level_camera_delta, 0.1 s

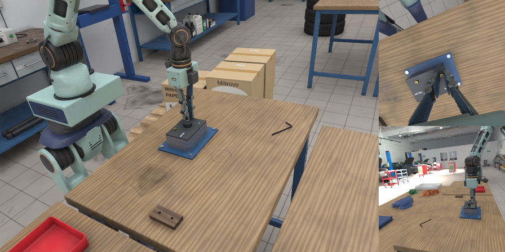R -60 515 911, 0 100 0, 61 0 79, 15. Base. Camera 1477, -6 53 85, 99 11 0

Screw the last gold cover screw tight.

R500500500500492500500 B500500500
